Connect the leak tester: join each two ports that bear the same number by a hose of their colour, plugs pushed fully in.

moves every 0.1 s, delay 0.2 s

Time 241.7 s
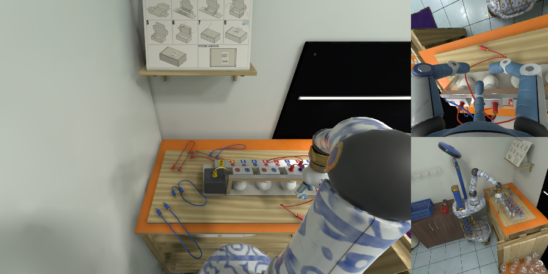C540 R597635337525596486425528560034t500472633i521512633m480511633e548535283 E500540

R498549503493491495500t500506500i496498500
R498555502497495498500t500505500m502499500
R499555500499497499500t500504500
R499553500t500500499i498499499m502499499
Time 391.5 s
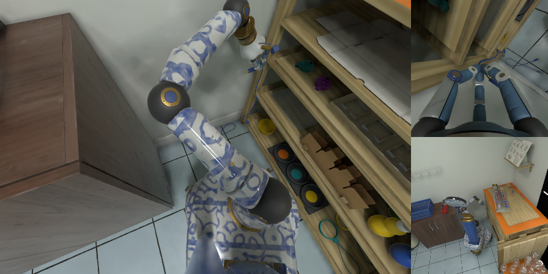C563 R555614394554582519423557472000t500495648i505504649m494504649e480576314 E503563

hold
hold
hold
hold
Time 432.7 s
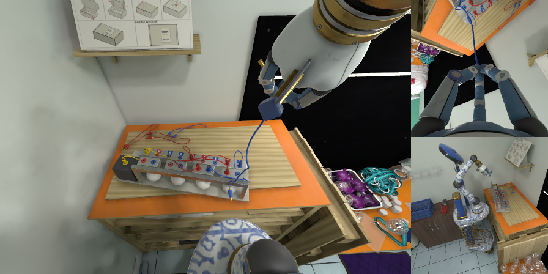C545 R533537318506582557463449578000t500495648i505504649m494504649e538542224 E497546

hold
hold
hold
hold
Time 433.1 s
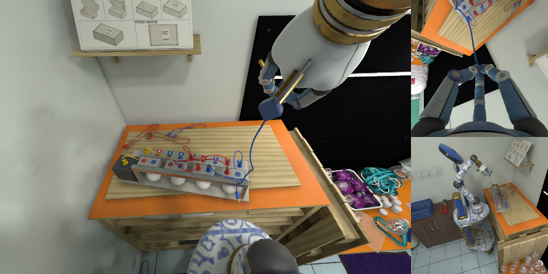C545 R533537318506582557463449578000t500495648i505504649m494504649e538542224 E497546

hold
hold
hold
hold
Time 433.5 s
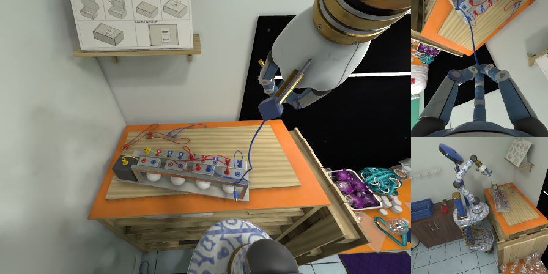C545 R533537318506582557463449578000t500495648i505504649m494504649e538542224 E497546

hold
hold
hold
hold
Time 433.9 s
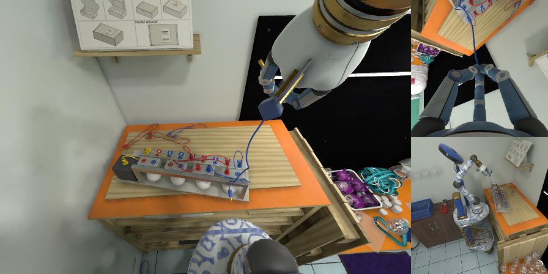C545 R533537318506582557463449578000t500495648i505504649m494504649e538542224 E497546

hold
hold
hold
hold
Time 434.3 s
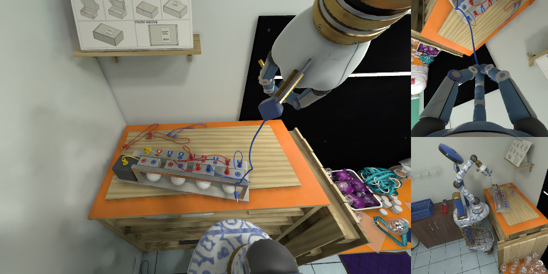C545 R533537318506582557463449578000t500495648i505504649m494504649e538542224 E497546

hold
hold
hold
hold
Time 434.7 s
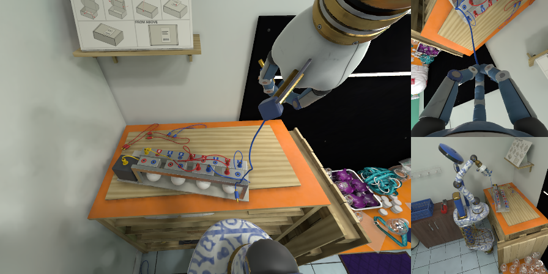C545 R533537318506582557463449578000t500495648i505504649m494504649e538542224 E497546

hold
hold
hold
hold
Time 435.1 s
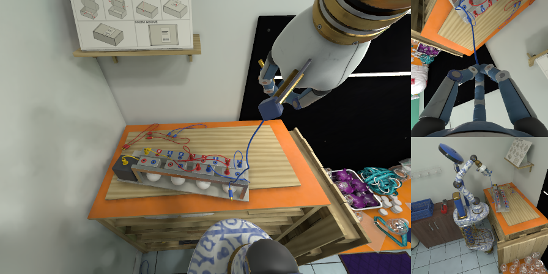C545 R533537318506582557463449578000t500495648i505504649m494504649e538542224 E497546

hold
hold
hold
hold
